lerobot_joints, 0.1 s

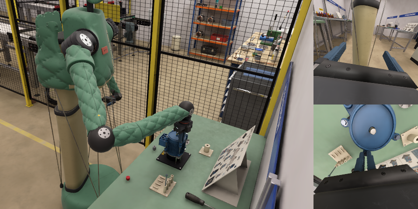R joints 42 49 -57 109 -120 93 88, 683 -270 189, -1 0 -100, 62 79 -1, 9. L joints -53 50 -14 98 122 -89 29, -27 354 -4, -38 -92 4, -92 37 -10, 110. Torso joints 911. Base. Camera 656 -1449 1036, -10 88 -47, 99 15 7
{"right_j1.pos": 41.6, "right_j2.pos": 49.3, "right_j3.pos": -57.1, "right_j4.pos": 109.0, "right_j5.pos": -119.7, "right_j6.pos": 93.0, "right_j7.pos": 87.9, "right_grip.pos": 8, "left_j1.pos": -52.6, "left_j2.pos": 49.9, "left_j3.pos": -14.0, "left_j4.pos": 98.4, "left_j5.pos": 121.9, "left_j6.pos": -88.7, "left_j7.pos": 28.9, "left_grip.pos": 100, "t1.pos": 911.2, "forward.pos": 0.0, "left.pos": 0.0, "turn_left.pos": 0.0}

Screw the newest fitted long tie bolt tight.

{"right_j1.pos": 40.2, "right_j2.pos": 48.6, "right_j3.pos": -55.2, "right_j4.pos": 109.1, "right_j5.pos": -120.9, "right_j6.pos": 94.4, "right_j7.pos": 101.3, "right_grip.pos": 0, "left_j1.pos": -52.6, "left_j2.pos": 49.9, "left_j3.pos": -14.0, "left_j4.pos": 98.4, "left_j5.pos": 121.9, "left_j6.pos": -88.7, "left_j7.pos": 28.9, "left_grip.pos": 100, "t1.pos": 911.2, "forward.pos": 0.0, "left.pos": 0.0, "turn_left.pos": 0.0}
